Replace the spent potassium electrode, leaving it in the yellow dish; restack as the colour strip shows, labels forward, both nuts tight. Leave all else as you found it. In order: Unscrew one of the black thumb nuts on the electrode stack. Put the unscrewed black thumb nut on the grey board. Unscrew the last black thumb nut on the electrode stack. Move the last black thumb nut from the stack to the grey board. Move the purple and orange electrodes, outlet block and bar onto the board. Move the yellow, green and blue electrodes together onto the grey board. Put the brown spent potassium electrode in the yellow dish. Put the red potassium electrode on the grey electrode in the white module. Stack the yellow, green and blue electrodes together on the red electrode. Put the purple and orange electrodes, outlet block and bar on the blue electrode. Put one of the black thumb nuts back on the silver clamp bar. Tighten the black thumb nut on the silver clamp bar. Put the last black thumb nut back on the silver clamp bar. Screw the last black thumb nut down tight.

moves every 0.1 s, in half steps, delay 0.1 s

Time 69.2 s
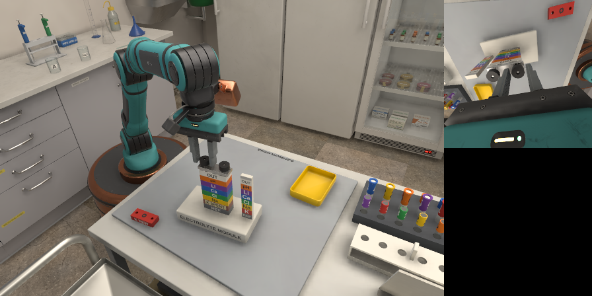C536 R479621394499600500413499550033

R498498502500618498500
R498496502500618500500
R498496502500616500500
R498498502498616500500
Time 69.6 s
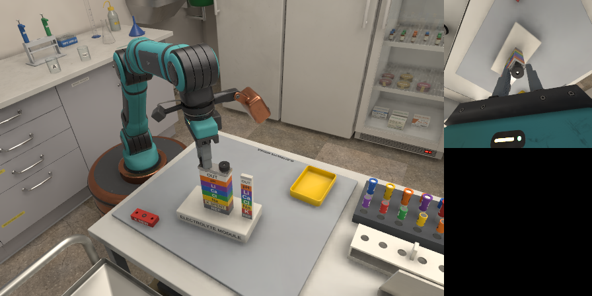C536 R479621394500600501474499597033

R498496502498618500500
R498496502498618500500
R500498502500618500500
R498498502498616500500
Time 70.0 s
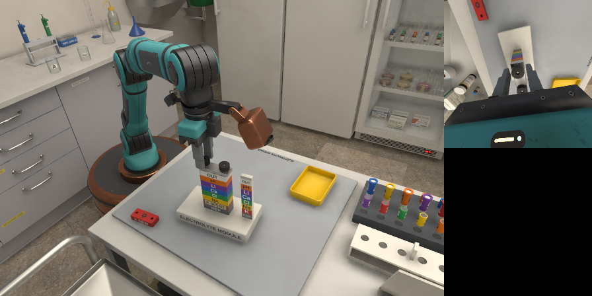C536 R479621394500600501550500586033

R498498502498616500500
R498498502498616500500
R500498502500618500500
R500498502500618500500
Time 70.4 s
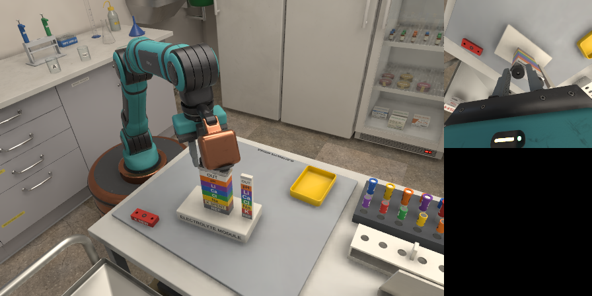C536 R479621394500600500597500526033

R498498502500618500500
R498496502498616500500
R498496502500616502500
R500498502500616502500
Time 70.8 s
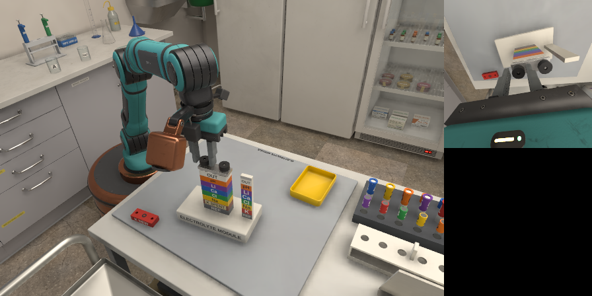C536 R479621394501600500587500450033

R500498500500618500500
R498498502500618500500
R498496502500618500500
R498498502500616502500
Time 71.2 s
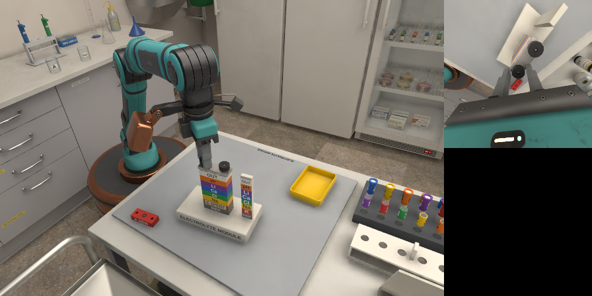C536 R479621394500600500516500401033

R500498502500610502500
R498498502500574500500
hold
hold
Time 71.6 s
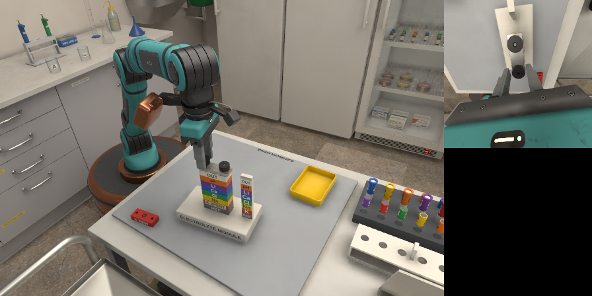C536 R479621394500600500465500406033

hold
R500498502502482500467
R498496502500460500500
R498498500500428500500
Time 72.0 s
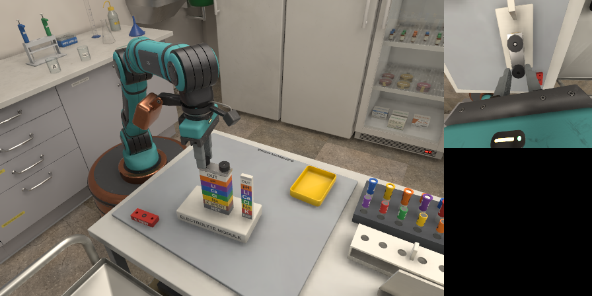C536 R479621394500600500471500404025

R498498502500402500500
R500498502500386500500
R500496502500382500500
R501496504500382500500
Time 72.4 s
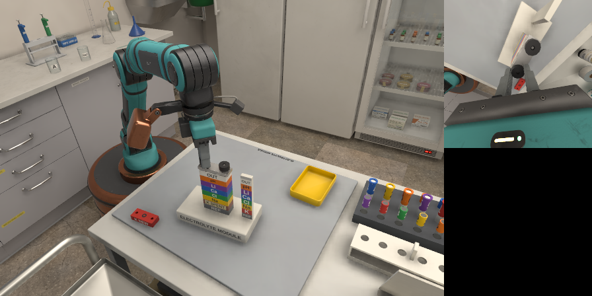C536 R479621394500600500534500406025

R499496504500384500500
R499496504500384500500
R499496504500382500500
R499496504500382500500
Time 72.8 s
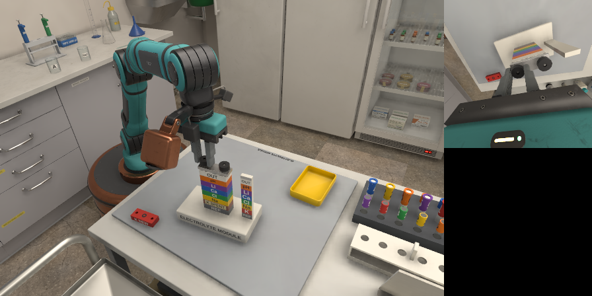C536 R479621394500600500591500458025

R499496504500382500500
R499496504500384500500
R499496504500384500500
R499496504502382500500
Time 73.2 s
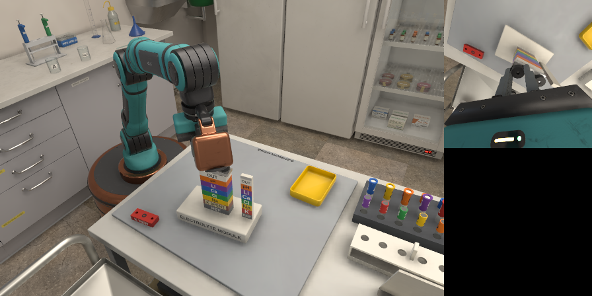C536 R479621394500600500590500543025

R499496504502382500500
R499496504502382500500
R499496504502384500500
R499496504502384500500
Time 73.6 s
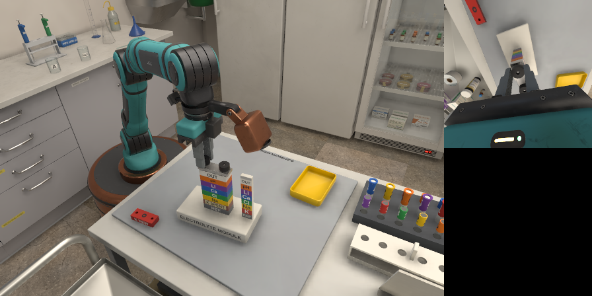C536 R479621394500600500542500591025

R498496502502382500500
R498496502500382500500
R498496502500382500500
R498496502500384500500
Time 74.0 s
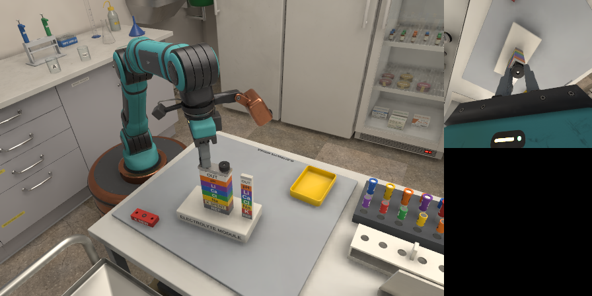C536 R479621394500600500465500594025

R498496502500384500500
R498496502500384500500
R498496502500382502500
R498496502500382500500
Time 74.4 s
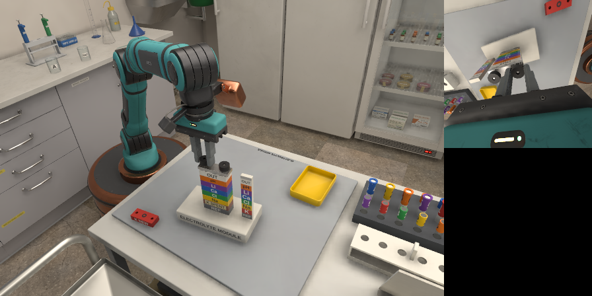C536 R479621394500600500409500542025

R498496502500390500500
R498496502500426500500
hold
hold
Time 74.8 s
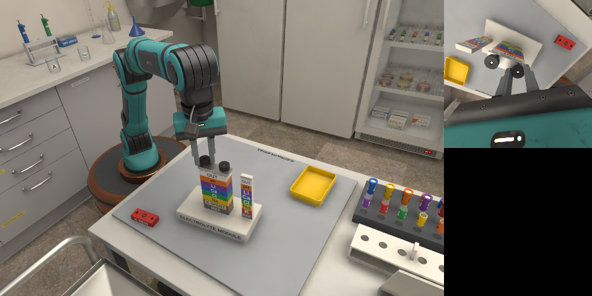C536 R479621394500600500402500482025

hold
R498496502500518500510
R498496502500538500508
R498496502500572500500
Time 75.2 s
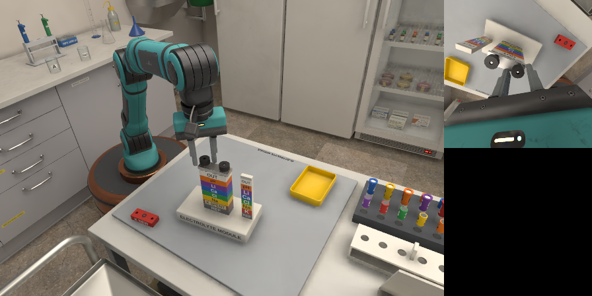C536 R479621394500600500401500488034

R500498502500598500500
R500498502500614500500
R498498502500618500500
R498498502500618500500
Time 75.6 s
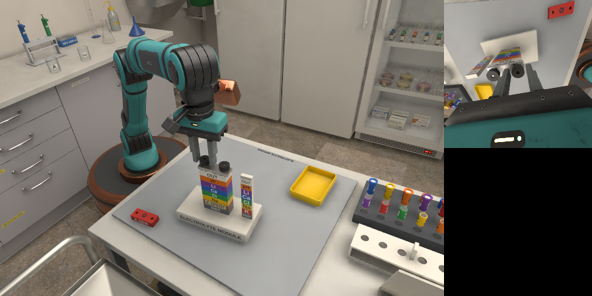C536 R479621394500600500414500550033

R498498502500618500500
R498498500500618500500
R498498500500618500500
R498496502498616500500
